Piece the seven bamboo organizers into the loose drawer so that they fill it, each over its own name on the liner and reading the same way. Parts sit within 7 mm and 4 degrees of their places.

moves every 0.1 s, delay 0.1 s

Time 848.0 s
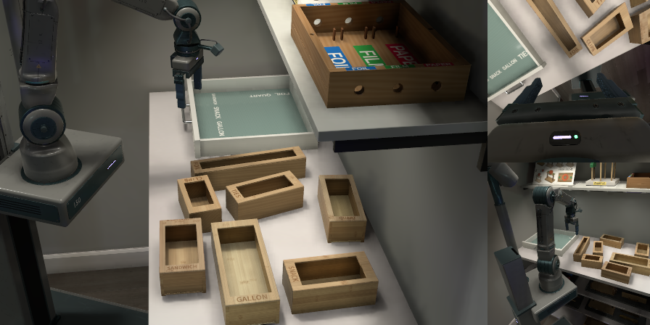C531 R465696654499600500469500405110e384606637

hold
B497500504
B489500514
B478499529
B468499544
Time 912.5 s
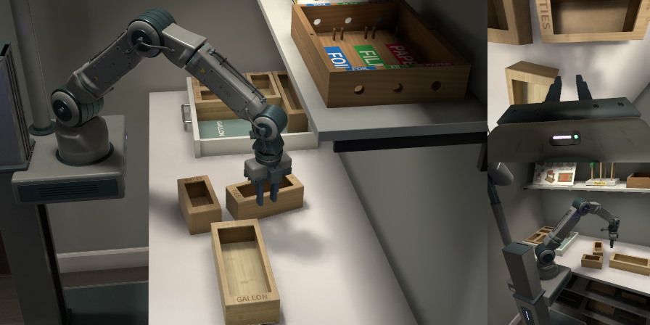C531 R516739589498600502590501543028e448636620

R498500445499511500500
R498500446499512500500
R498502449499512499500
R498504454499510499500
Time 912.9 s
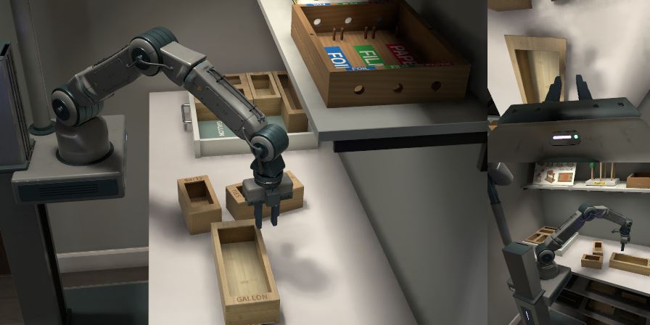C531 R515739565499600502596501527028e450645610

R498506466499507500500
R499508481499504500500
R500507493
R501505498
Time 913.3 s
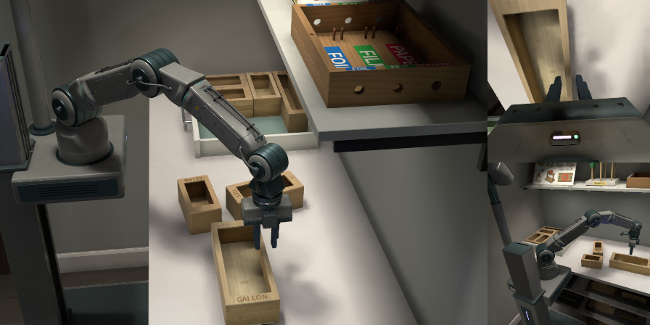C531 R514742550499600501599501515028e451654602

hold
R500501500
hold
hold
hold
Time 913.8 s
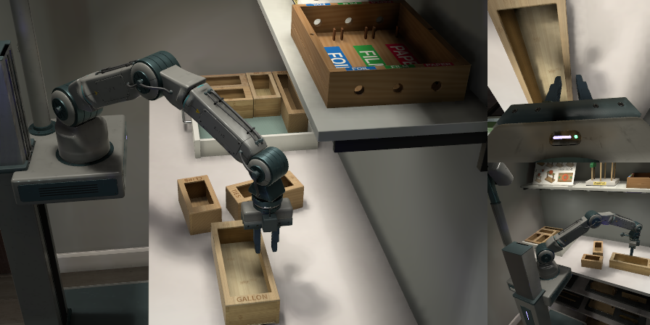C531 R514743549499600501599501515028e451655602

R500506500
R499512500500501500500
R499517500
R499518500
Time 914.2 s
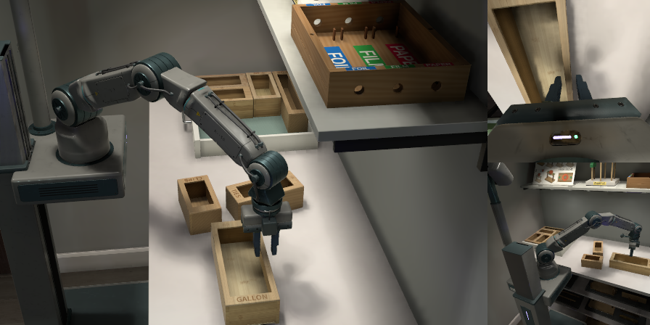C531 R514746549499600501599501515028e451655602

R500515500
R500510500
R500505500
hold
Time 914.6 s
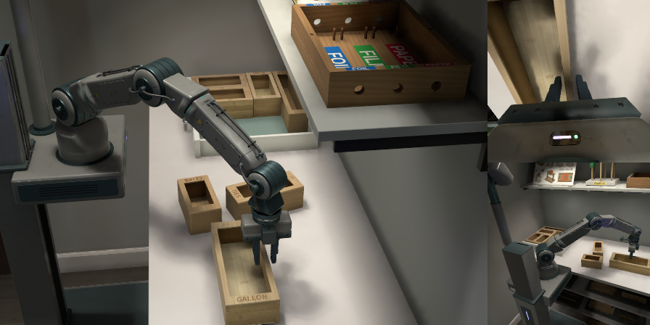C531 R514752549499600501599501515028e452658601

hold
R500499500500500500472
hold
hold
R500500500
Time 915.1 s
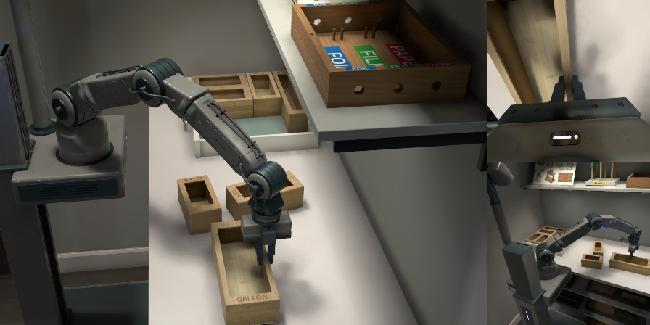C531 R514752549499600501599501515013e452658601

R500498500
R500489500
R500476502
R499461509499502500500
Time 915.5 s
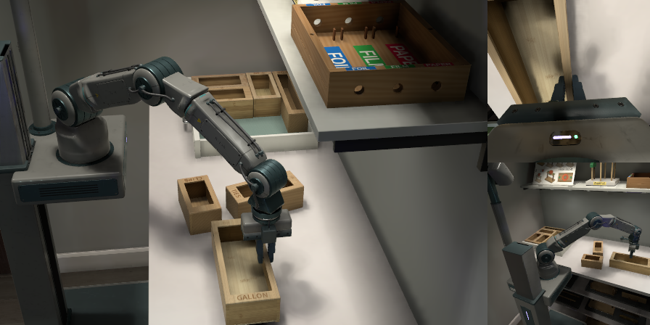C531 R514749549500600501599500514013e452658601

R498452517499505500500
R497454529500508501500
R497463540500510501500
R496477549500512501500
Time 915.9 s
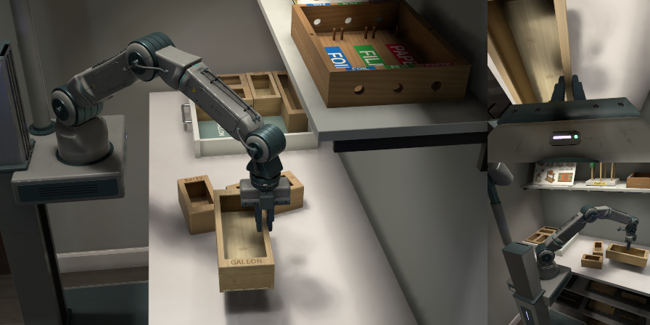C531 R513731558500600500600500505013e448645608

R495489554500514501500
R495497555500515501500e495476535
R496499555500514501500e495479535
R496499556501514500500e494482533
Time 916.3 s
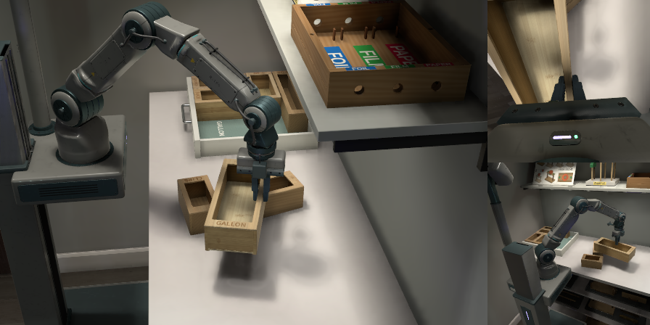C531 R512727581500600499599500484013e445632622

R495499556501515500500e493483531
R495499555500515501500
R496499555500514501500
R496499556500514501500
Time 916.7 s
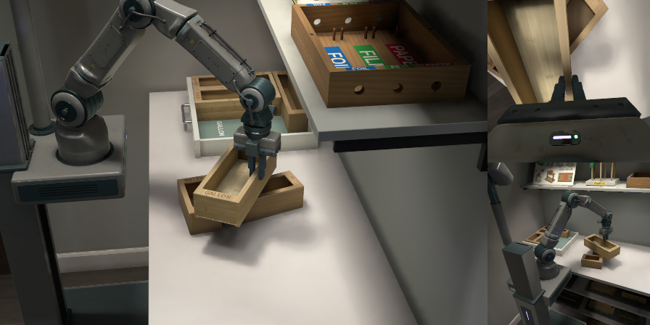C531 R510727606500600499592500462013e442624636

R495499556501514501500
R495499556501515501500
R496499555500515500500
R496499555500514500500
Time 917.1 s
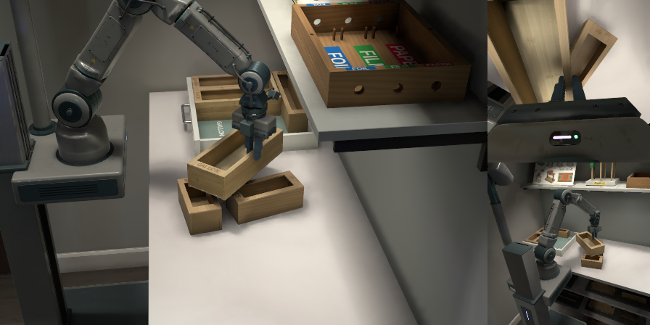C531 R508727630499600500581500442013e438620648

R495498556501514501500
R495499556501515501500
R496499556500515500500
R495499556500514500500
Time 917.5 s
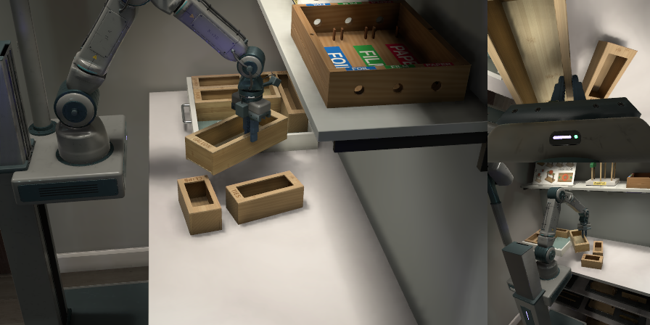C531 R506727651499600499568500427013e435617659

R495499555501514501500
R496499555501515501500
R496499555501515500500
R495499556501514500500
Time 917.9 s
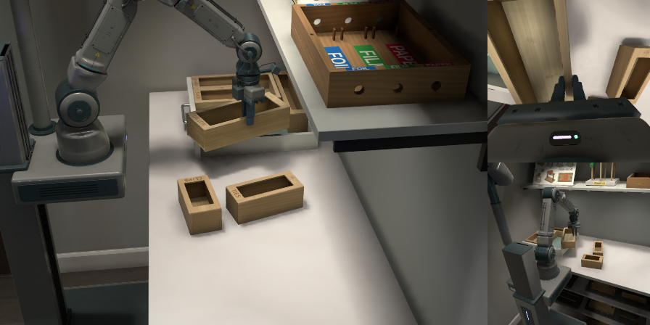C531 R505727675499600499550500413013e433617669

R495499556501514500500e498505527
R496499556501515500500
R495499555501515500500
R495499549501513500500
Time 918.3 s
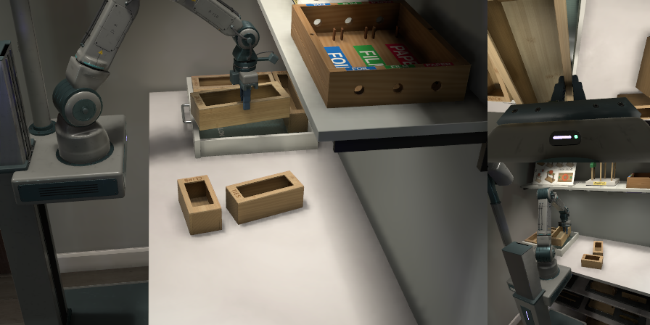C531 R503727703499600499526499404013e432619681

R496500540501510500500
R498502526501507501500
R499504513
R500504505501501500500
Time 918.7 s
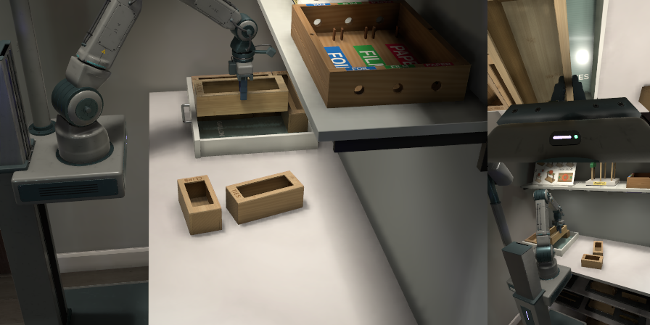C531 R501728717499600499513499401013e432622689

R500504501
hold
R500501499
hold
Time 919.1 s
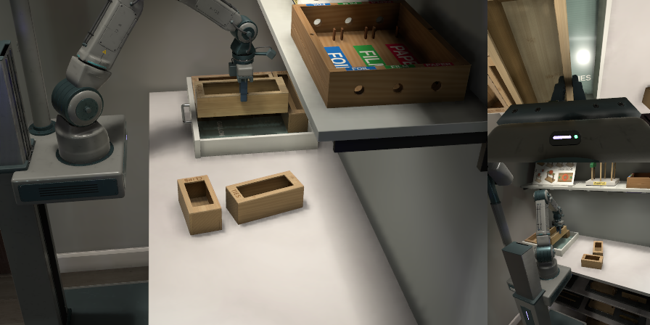C531 R501730718499600499512499401013e433623690

hold
hold
R500501500
R500503500
R500504500
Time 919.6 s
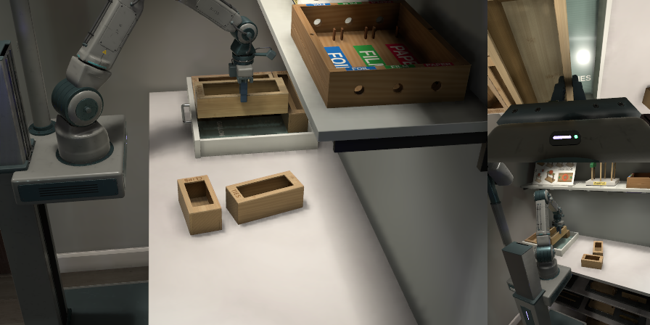C531 R501731718499600499512499401013e433624690

R500504500
R501505500
R503507500
R503511500
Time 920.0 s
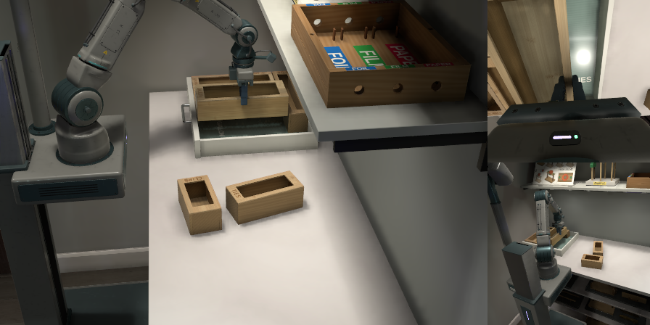C531 R502733718499600499513499401013e434624691

R501515500
R499517500
R499518501
R499519502
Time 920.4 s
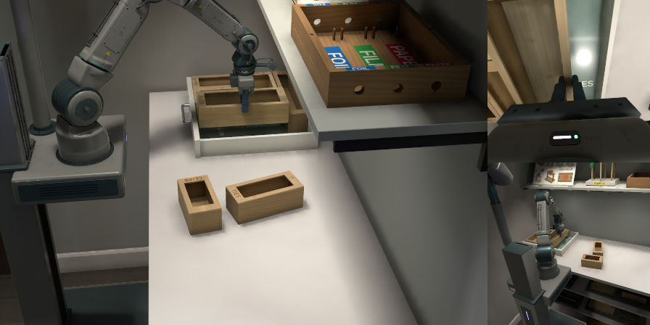C531 R502740718499600499512499401013e437627692

R499518502
R499516501
R499514501
R499509501
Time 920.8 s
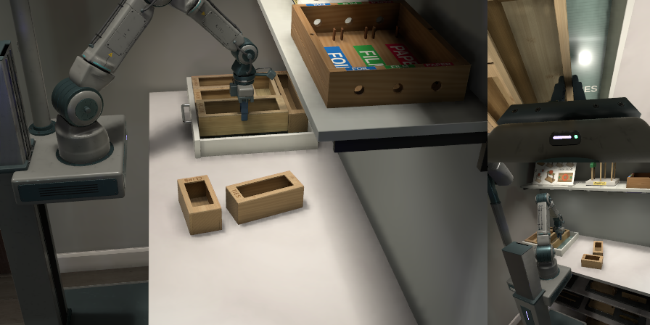C531 R502748719499600499512499401013e441631695

R499504501
hold
hold
R500500500500500500514
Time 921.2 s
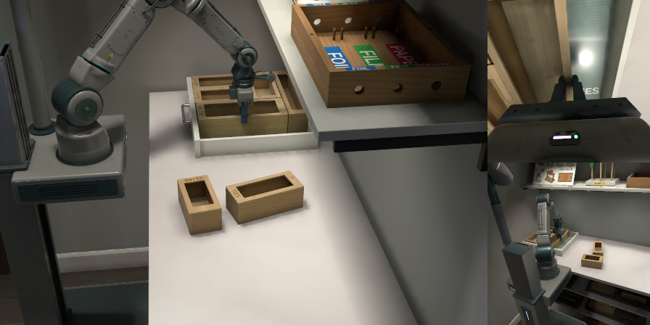C531 R502750719499600499512500401014e442632695

hold
hold
hold
R500495499
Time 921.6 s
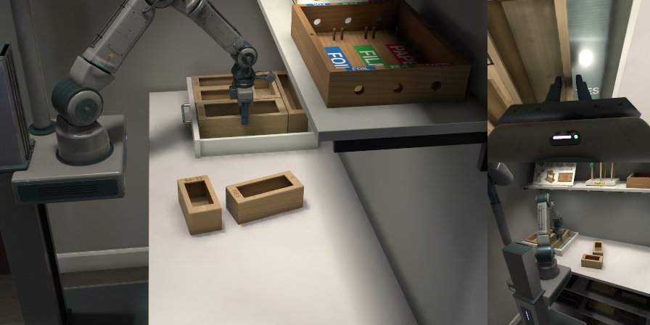C531 R502750719499600499512500401028e442632695

R500485500
R499476497500499500500
R497474491500496500503
R496480481500491500500
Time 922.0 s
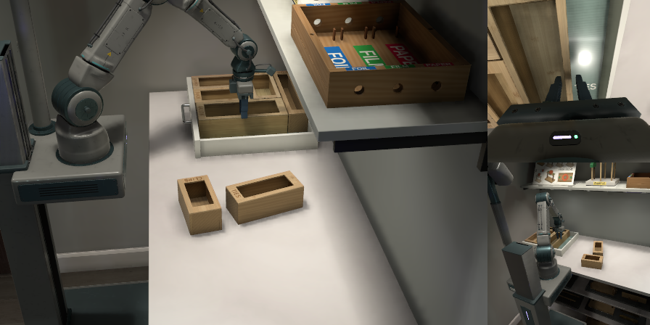C531 R501744719499600500513500401028e439629694

R494490470500486500500
R492498464500483500500
R491500461500482500500
R492500461500481500500
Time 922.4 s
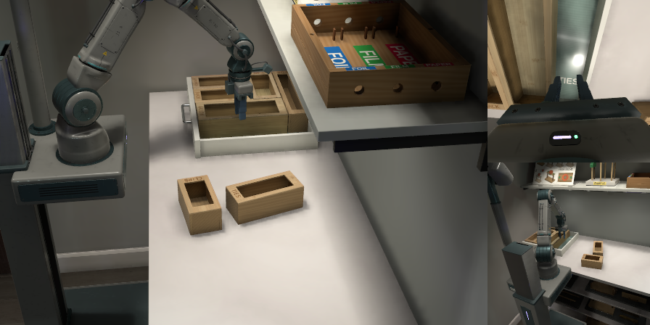C531 R499739707500600500531500405031e436623685

R492500461500481500500
R492500461500482500500
R492500461499482500500
R492499460499481500500
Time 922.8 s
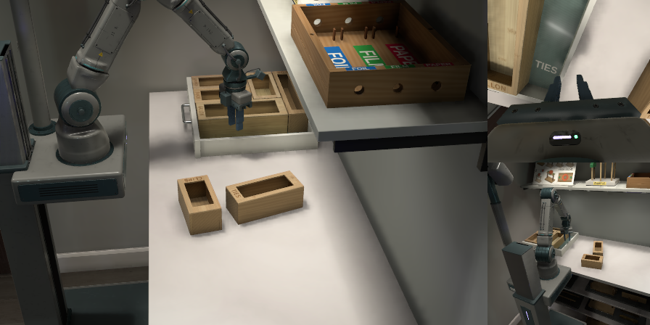C531 R495739688500600500559500420031e434619675

R492500461500481500500
R492500461500481500500
R491500461500481501500
R492500461500482500500
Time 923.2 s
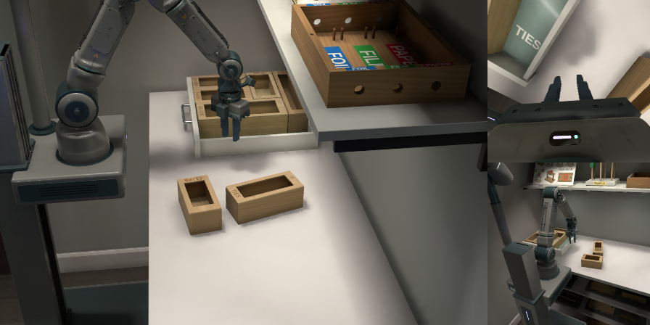C531 R491739671500600500580500440031e432616665

R492500461500482500500
R491500460499481500500
R492499461499481500500
R492499461500481500500
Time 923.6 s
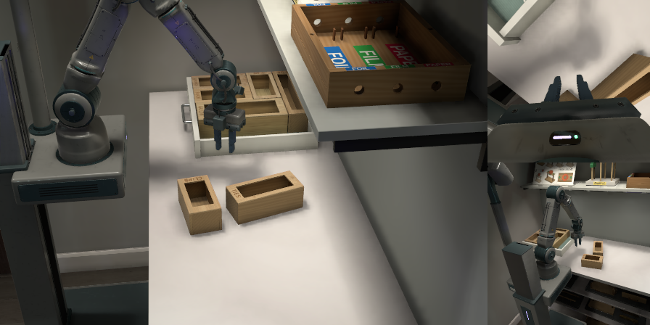C531 R487739654500600500593500464031e430614656

R492500460500482500500e496499484
R492501461500482500500
R492500461500481500500
R491500460499481500500
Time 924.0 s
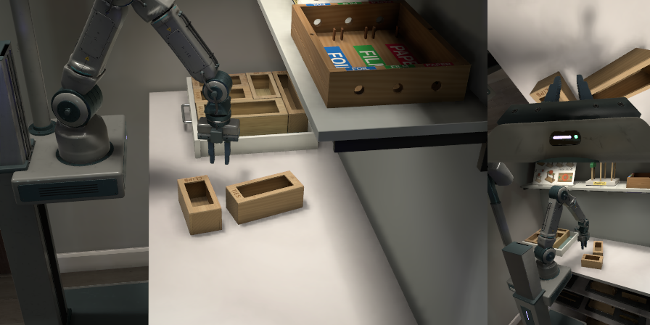C531 R484739638500600501600500491031e428614648

R491500461499481500500
R492501464500483500500
R494504468500485500500
R495507476500488500500
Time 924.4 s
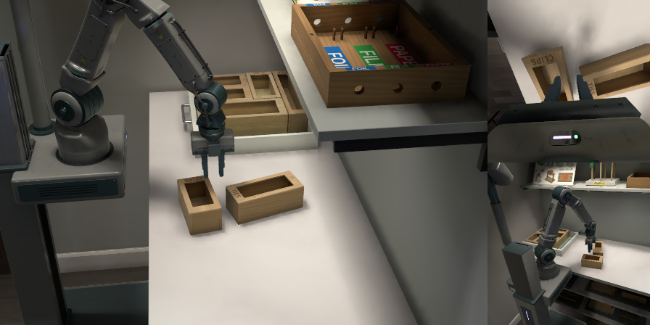C531 R480739621500600501598500518031e426614640

R498508487500493500500
R499507495
R500505498
R500503500499500500500
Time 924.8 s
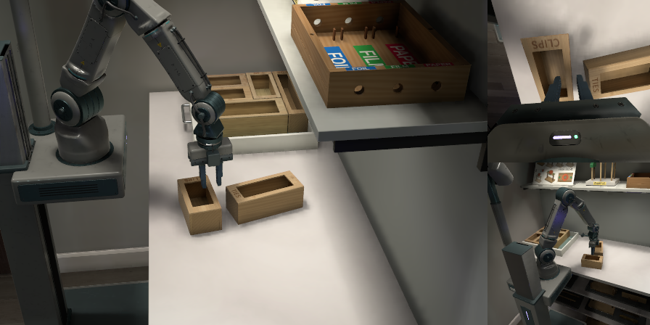C531 R479743616500600501596500527031e427616635

hold
hold
hold
R500505499
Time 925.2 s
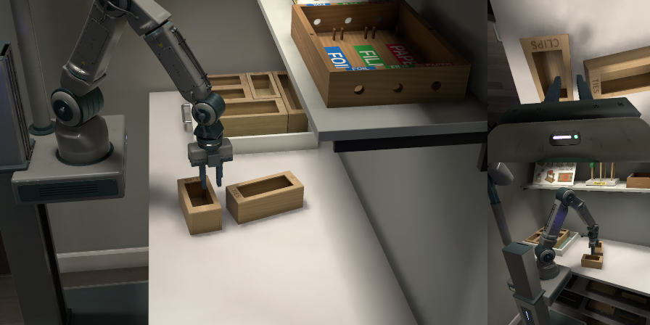C531 R479743616500600500596500527031e428616635

R500510499500499501500
R500514500
R500516500
R500513500
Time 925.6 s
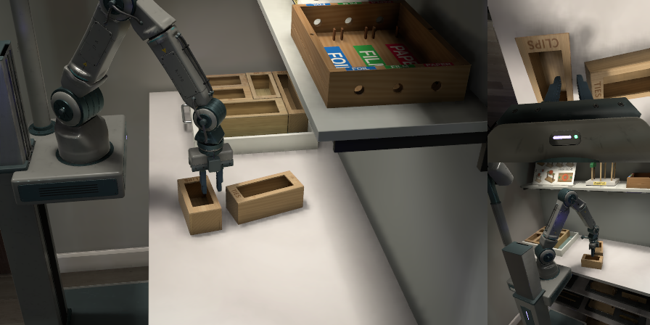C531 R479747616499600500596501528031e431618634

R500509500
R500504500
hold
hold
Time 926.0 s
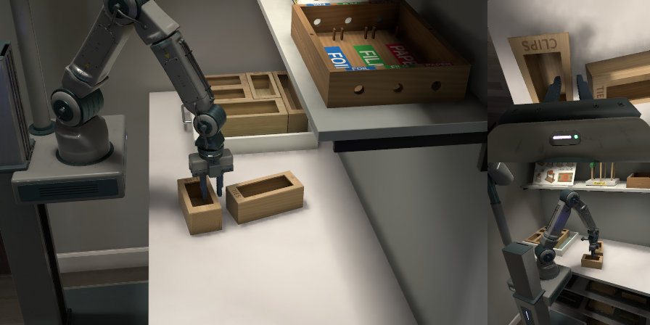C531 R479751616499600500596501528031e433620633

R500500500501500500469
hold
hold
hold
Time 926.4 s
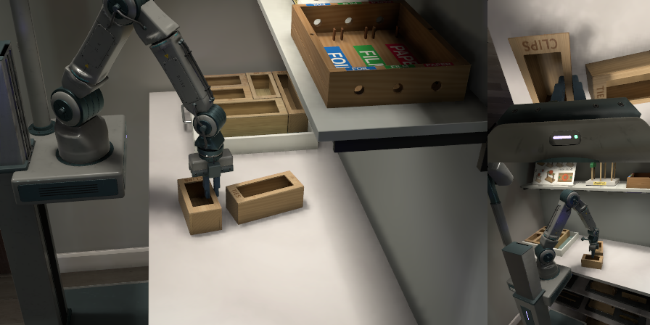C531 R479751616499600501596501528014e433620632

R500494500
R500484500
R502471504500503500500
R506458510499506500500
